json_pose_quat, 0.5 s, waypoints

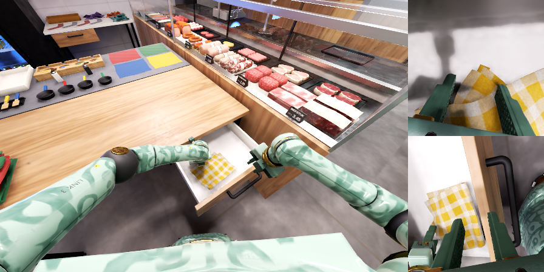R 384 -228 833, 24 13 -96, -84 -47 -27, 30. L 516 -9 674, 33 0 -94, 17 -98 6, 51. Base. Head -4 52. Camera 148 -6 1351, 62 -4 -78, -7 -100 0
{"right": {"position": [0.384, -0.228, 0.833], "rotation": [0.117, -0.854, 0.501, -0.071], "gripper": 0.030}, "left": {"position": [0.516, -0.009, 0.674], "rotation": [0.017, 0.981, 0.089, 0.169], "gripper": 0.051}, "base": [0.000, 0.000, 0.000], "head": [-0.071, 0.901]}

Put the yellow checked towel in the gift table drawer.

{"left": {"position": [0.525, -0.007, 0.660], "rotation": [0.013, 0.981, 0.089, 0.173]}}
